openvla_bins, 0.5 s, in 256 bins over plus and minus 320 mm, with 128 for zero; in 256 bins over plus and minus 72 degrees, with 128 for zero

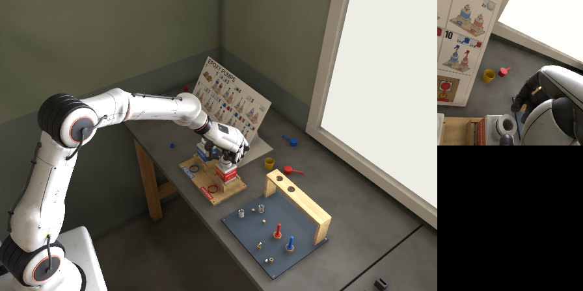R 29 51 1387, 0 73 69, 100 -6 6, 25, tips 23 34 155, 24 99 156, 9 62 104, -14 58 89, -30 55 81. Base. Camera 1942, -1 -73 -68

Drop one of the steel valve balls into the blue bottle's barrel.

144 140 100 128 111 110 48 128 128 128 128 128 128 128 128 128 128 127 130 128 128 128 128 128 128
